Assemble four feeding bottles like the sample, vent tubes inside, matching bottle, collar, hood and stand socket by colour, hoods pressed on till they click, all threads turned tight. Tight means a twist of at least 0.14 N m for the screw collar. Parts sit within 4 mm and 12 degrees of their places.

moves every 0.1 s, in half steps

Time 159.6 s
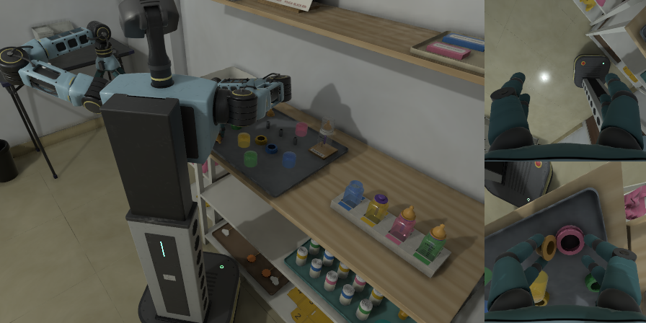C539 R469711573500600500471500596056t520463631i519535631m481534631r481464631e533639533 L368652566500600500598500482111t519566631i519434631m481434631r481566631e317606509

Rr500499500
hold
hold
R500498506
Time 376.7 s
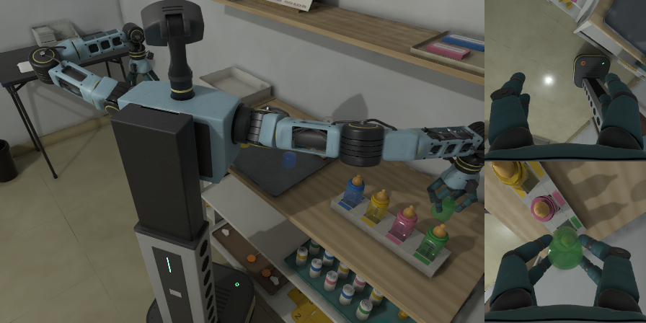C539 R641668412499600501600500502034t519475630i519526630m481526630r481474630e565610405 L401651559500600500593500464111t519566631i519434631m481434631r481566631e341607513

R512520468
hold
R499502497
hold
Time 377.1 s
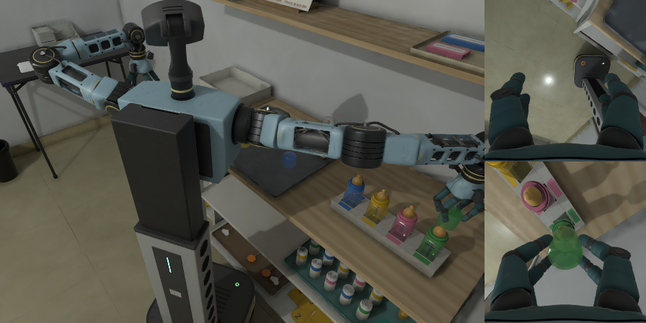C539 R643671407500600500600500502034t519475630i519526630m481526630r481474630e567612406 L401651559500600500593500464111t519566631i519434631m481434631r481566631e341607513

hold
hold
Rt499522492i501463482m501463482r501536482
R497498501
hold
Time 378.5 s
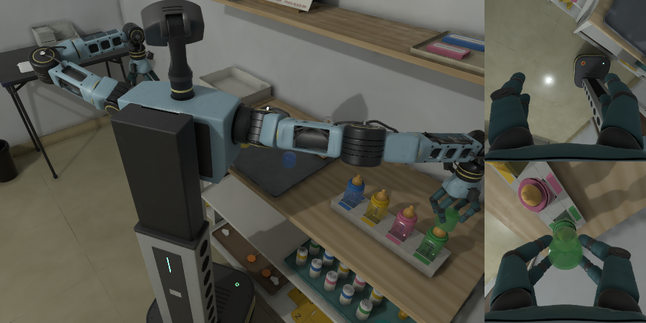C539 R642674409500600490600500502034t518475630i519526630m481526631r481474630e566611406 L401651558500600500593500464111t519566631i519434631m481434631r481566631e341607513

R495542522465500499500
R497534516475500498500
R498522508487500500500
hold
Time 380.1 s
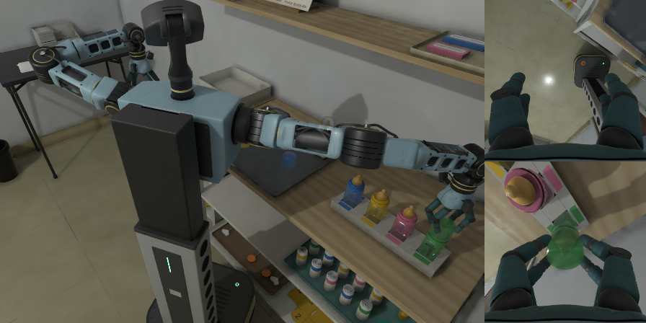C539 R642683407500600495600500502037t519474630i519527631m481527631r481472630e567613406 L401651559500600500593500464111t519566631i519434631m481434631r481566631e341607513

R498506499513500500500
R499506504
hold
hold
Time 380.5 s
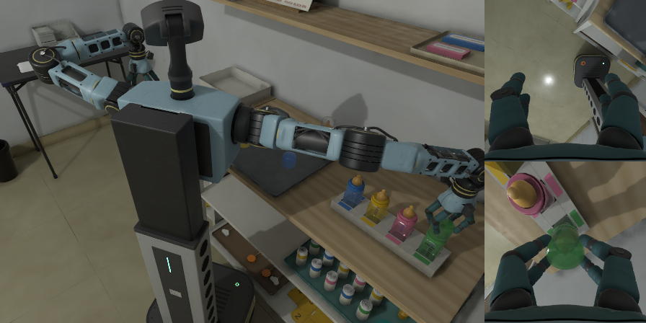C539 R642683407500600501600500502037t519474630i519527631m481527631r481472630e566615405 L401652559500600500593500464111t519566631i519434631m481434631r481566631e341607513

hold
R500510500
R500516500
R500524500
R500532500
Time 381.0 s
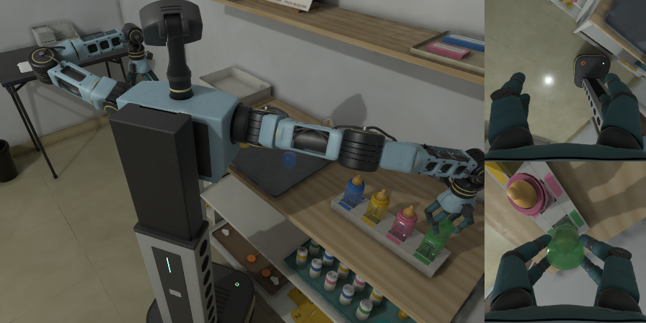C539 R641684407501600501600499502037t519474630i519527630m481528631r481473630e567615405 L400652559500600500593500464111t519566631i519434631m481434631r481566631e341607513

R500534500t500524491r500538483
hold
hold
R504528499
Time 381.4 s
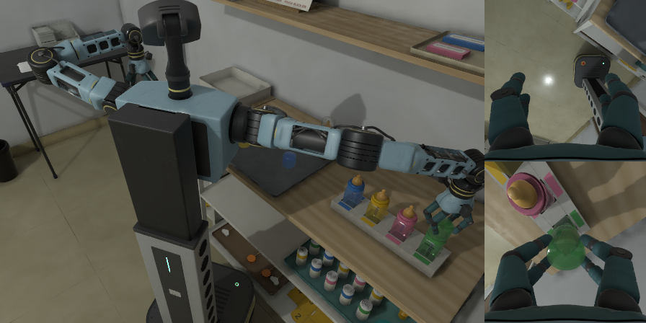C539 R641684407502600501600498502037t520475629i519528630m481528630r481473630e567615405 L400652559500600500593500464111t519566631i519434631m481434631r481566631e341607513

R508506496500500500500
hold
hold
L503498499
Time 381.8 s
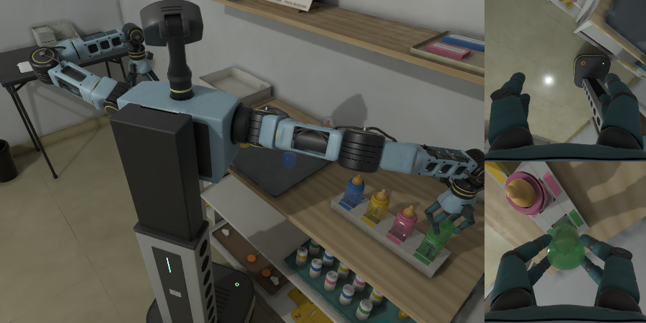C539 R642684407502600501600498502037t520475629i519528630m481528630r481473630e566615405 L401652559500600500593500464111t519566631i519434631m481434631r481566631e341607513

hold
hold
R503508499500500500500
R503504499
hold
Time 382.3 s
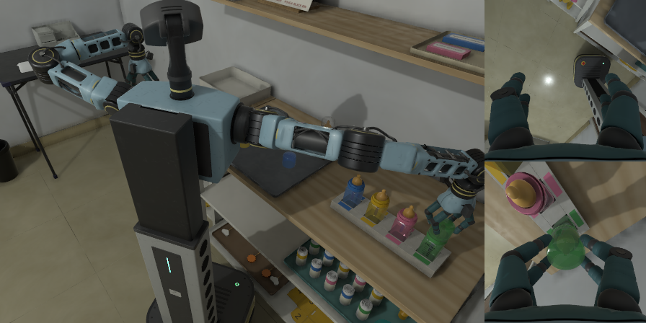C539 R642684407501600501600499502037t520475629i519528630m481528630r481473630e566615405 L401652559500600500593500464111t519566631i519434631m481434631r481566631e341607513

R502502501
R500500500
R502496501499500502500
R502494501
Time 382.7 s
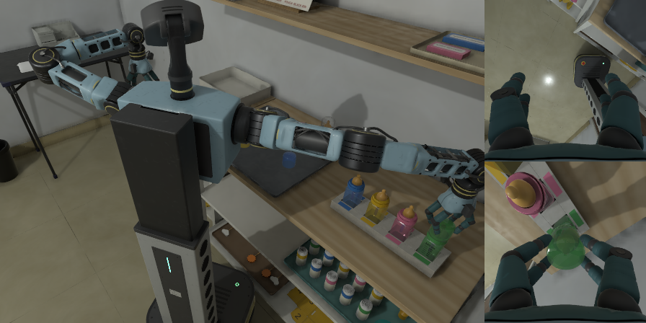C539 R642684407501600501600499502037t520475629i519528630m481528630r481473630e566615405 L401652559500600500593500464111t519566631i519434631m481434631r481566631e341607513

R501490503499500502500
hold
R497492501
hold
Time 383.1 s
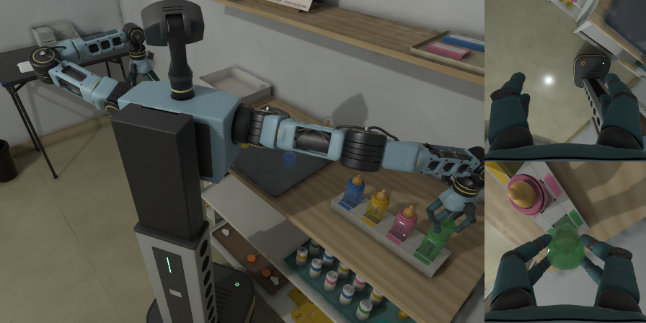C539 R642683407500600500600500502037t520475630i519528630m481528630r481473630e567615406 L401651559500600500593500464111t519566631i519434631m481434631r481566631e341607513

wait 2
R498504499
R498508499
R498510499
R498508499t499518494i500470489m500469489r500529489
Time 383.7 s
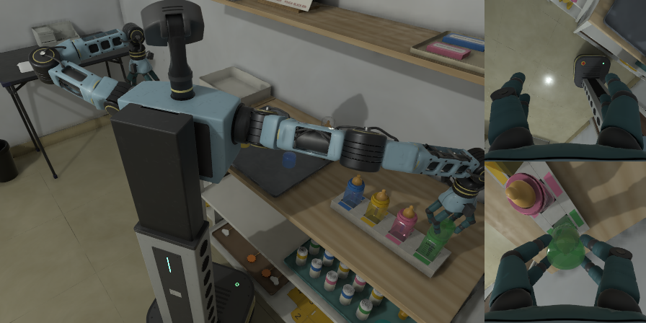C539 R642684407500600500600500502037t520475629i519528630m481528630r481473630e567615406 L401652559500600500593500464111t519566631i519434631m481434631r481566631e341607513

Rt500506499i500489498m500489498r500510498
Rt500499500i500501500m500501500r500499500
Rt500497500i500503500m500503500r500497500
Rt500496500i500505500m500505500r500496500
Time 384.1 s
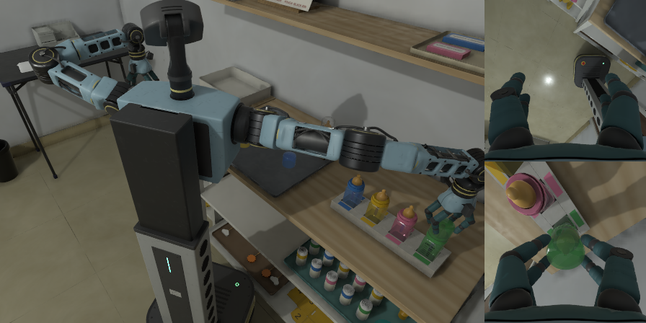C539 R642684407500600500600500502042t520472630i519530631m481530631r481470630e567615406 L401652559500600500593500464111t519566631i519434631m481434631r481566631e341607513

Rt499492500i500507500m500507500r500493500
Rt499492501m500507500r500493500
Rt499495501i500503500m500503500r500496500
R498494499r500498501
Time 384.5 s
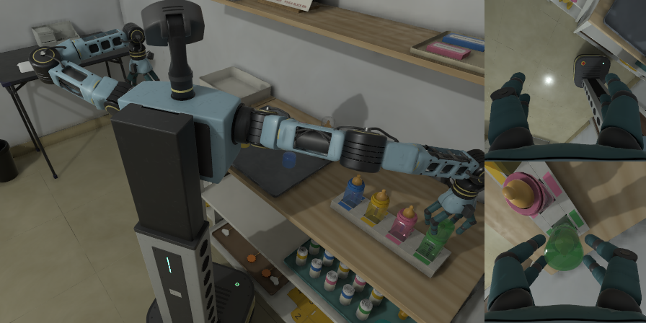C539 R642684407500600500600500502056t519464631i519536631m481537631r481464630e567615406 L401651559500600500593500464111t519566631i519434631m481434631r481566631e341607513

R498476499
R497454503
R490426518
R481412540502500501500
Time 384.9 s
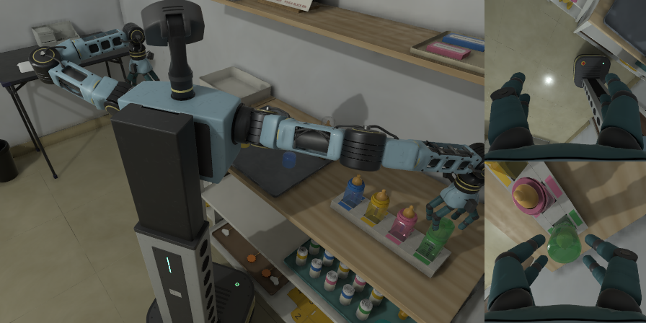C539 R642678408500600500600500502056t519464631i519536631m481536631r481463631e566613405 L401651559500600500593500464111t519566631i519434631m481434631r481566631e341607513

R466424571504500499500
R455448601506500500500
R448474620506500500500
R446490628508500501500
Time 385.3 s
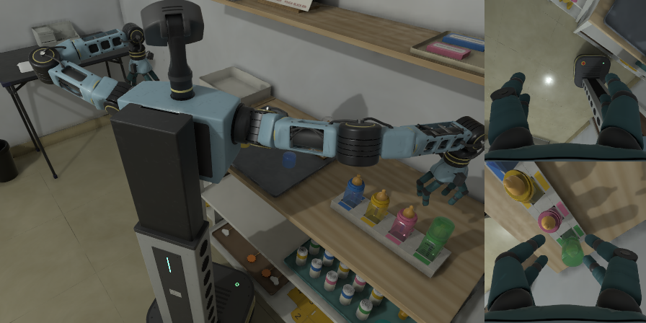C539 R636668423501600502600499502056t519464631i519536631m481536631r481463631e562607402 L401652559500600500593500464111t519566631i519434631m481434631r481566631e341607513

R445500629
R445502629508500502500
R443502629508500502500
R443502629508500501500
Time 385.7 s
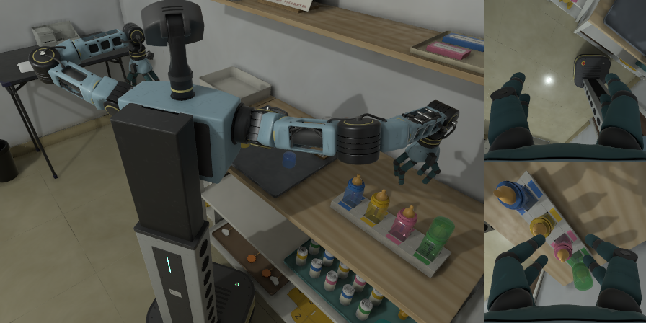C539 R627668445500600506600500502056t519464631i519536631m481536631r481463631e562606403 L401652559500600500593500464111t519566631i519434631m481434631r481566631e341607513

R443504631508500501500
R445504631508500501500
R445504629508500502500
R445504629508500502500
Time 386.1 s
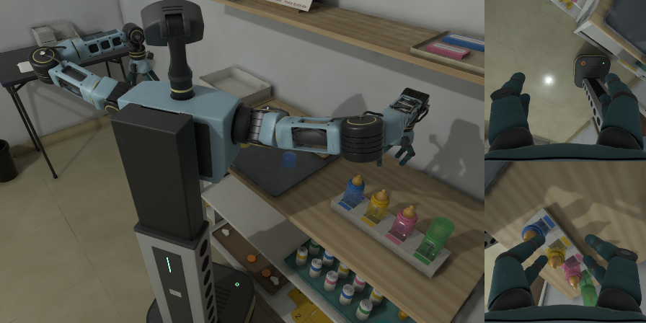C539 R618668468500600509600500502056t519464631i519536631m481536631r481463631e566607407 L401652559500600500593500464111t519566631i519434631m481434631r481566631e341607513

R446504628508500501500
R443502629508500501500
R444502627508500501500
R444502627508500501500
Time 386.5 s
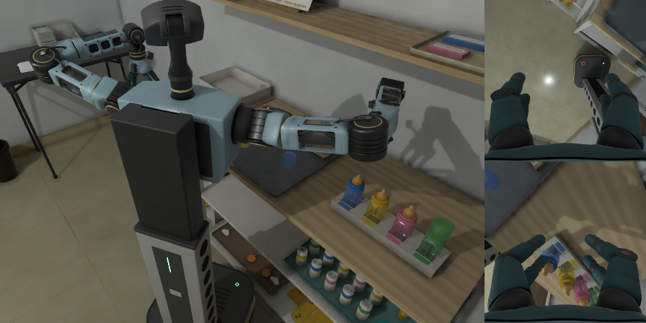C539 R609669490500599513600500502056t519464631i519536631m481536631r481463631e573614416 L401652559500600500593500464111t519566631i519434631m481434631r481566631e341607513

R446504628
R446502628506500500500
R446502628508500501500
R446502628508500501500
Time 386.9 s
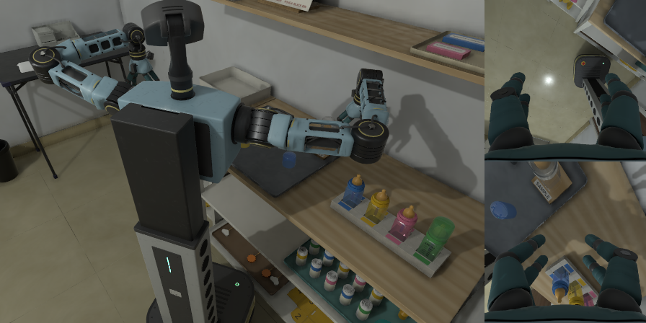C539 R600670513499599516600500502056t519464631i519536631m481536631r481463631e580627431 L401652559500600500593500464111t519566631i519434631m481434631r481566631e341607513

R444502627509500499500
R446502628
R447502626507500498500
R446502628507500498500
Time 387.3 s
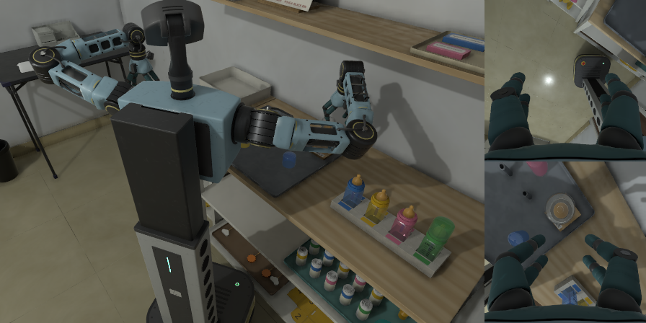C539 R591670535499598519600500501056t519464631i519536631m481536631r481463631e580639452 L401652559500600500593500464111t519566631i519434631m481434631r481566631e341607512

R444502627509500499500e473520615
R445502625e465510615
R447502626506500500500e457500612
R447506626506500500500
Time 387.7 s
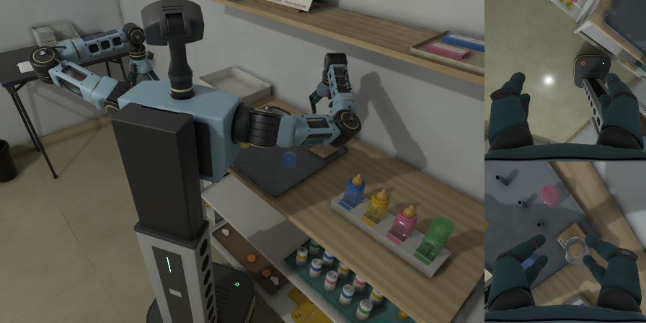C539 R583671554499598522600500501056t519464631i519536631m481536631r481463631e575642473 L401652559500600500593500464111t519566631i519434631m481434631r481566631e341607512

R447516624509500499500
R451532619
R459560600509500499500
R469590576509500499500
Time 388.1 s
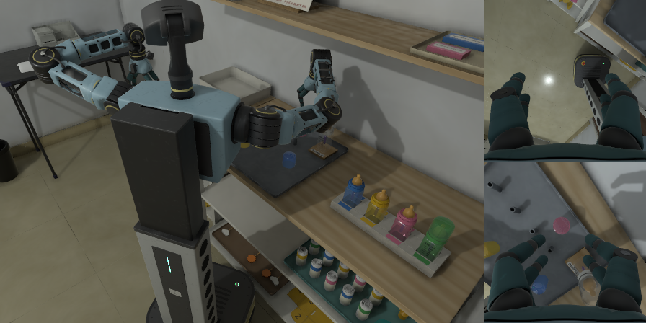C539 R573676578499597525600501501056t519464631i519536631m481536631r481463631e564641490 L401652559500600500593500464111t519566631i519434631m481434631r481566631e341607512

R481614544509500499500
R493624521509500499500
R501610504509500499500
R504586495
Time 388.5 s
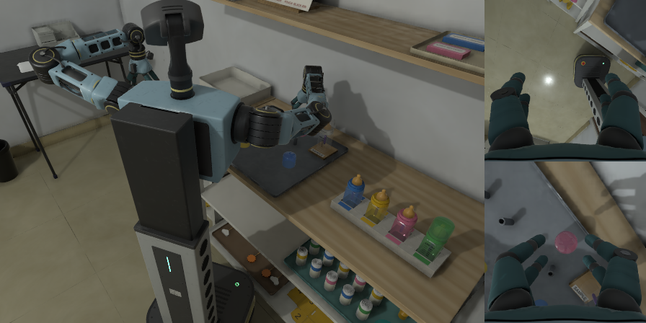C539 R570695585499596529600500501056t519464631i519536631m481536631r481463631e559648493 L401652559500600500593500464111t519566631i519434631m481434631r481566631e341607512

R504552493
hold
R503506497503500499500
hold
